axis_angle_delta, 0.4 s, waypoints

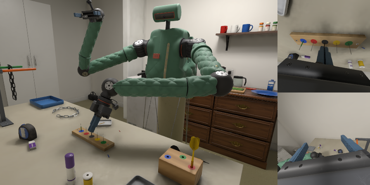R 677 -255 1420, 89 42 -17, 42 -91 -7, 110. L 918 34 871, 48 -15 -86, 31 95 0, 2. Camera 1362 573 1210, -81 -53 -24, -55 84 2

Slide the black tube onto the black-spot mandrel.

right position: 0.0 0.0 0.0; rotation: -0.64 -0.76 0.12 0.1
left position: 0.0 0.0 -0.3; gripper: 0.0
